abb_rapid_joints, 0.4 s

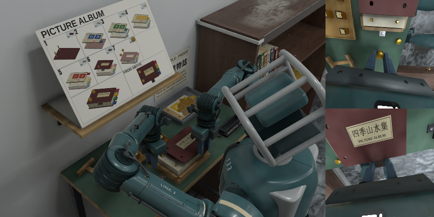R joints 98 46 -82 136 -76 96 -80, 288 -140 89, -1 0 -100, -15 -99 0, 29. L joints 123 19 -112 104 119 -74 145, 400 37 106, 0 -1 -100, -94 33 0, 21. Torso joints 255. Base. Camera -76 708 970, 43 -67 -61, -84 -54 0
T_ROB_R: MoveAbsJ [97.9,45.8,-81.9,136.3,-75.9,95.6,-79.6], vmax, fine, tool0;
T_ROB_R: g_MoveTo 29.1;
T_ROB_L: MoveAbsJ [122.7,19.4,-112.1,103.9,118.6,-74.2,144.9], vmax, fine, tool0;
T_ROB_L: g_MoveTo 20.7;
Set_torso [254.6];
Set_base [0.0,0.0,0.0];

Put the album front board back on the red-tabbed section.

T_ROB_R: MoveAbsJ [97.9,42.1,-82.1,134.5,-76.3,95.3,-77.2], vmax, fine, tool0;
T_ROB_R: g_MoveTo 1.3;
T_ROB_L: g_MoveTo 0.0;
Set_base [0.0,0.1,0.0];
